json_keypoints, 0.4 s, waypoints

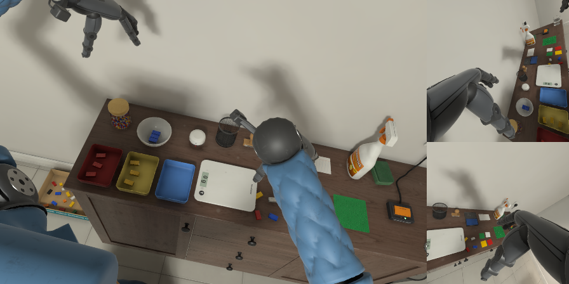R 549 36 447, 0 0 -100, 100 0 0, 96, tips 17 -13 122, 29 106 123, 6 107 125, -18 107 121. L 373 468 517, 0 0 -100, -100 0 0, 96, tips 17 13 122, 29 -106 123, 6 -107 125, -18 -107 121. Camera 177 -103 1003, 42 39 -82, 81 -58 14
{"right": {"points": [549.3, 35.6, 567.4, 491.0, 35.5, 447.5, 607.0, 35.6, 447.2], "thumb": [16.8, -12.7, 121.9], "index": [29.1, 105.9, 123.5], "middle": [5.6, 107.0, 124.6], "ring": [-18.0, 106.8, 121.1]}, "left": {"points": [373.2, 468.2, 636.6, 315.2, 468.4, 516.6, 431.2, 468.2, 516.6], "thumb": [16.8, 12.6, 122.0], "index": [29.1, -106.0, 123.5], "middle": [5.6, -106.9, 124.6], "ring": [-18.0, -107.0, 121.0]}}

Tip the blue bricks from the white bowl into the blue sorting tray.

{"right": {"points": [548.3, 35.1, 569.5, 490.3, 35.2, 449.5, 606.3, 35.2, 449.5]}, "left": {"points": [372.1, 469.9, 621.2, 318.0, 469.9, 500.6, 428.7, 469.8, 501.8], "thumb": [16.8, 4.6, 124.0], "index": [28.1, -98.0, 124.5], "middle": [5.6, -97.9, 124.6], "ring": [-17.0, -98.0, 121.0]}}
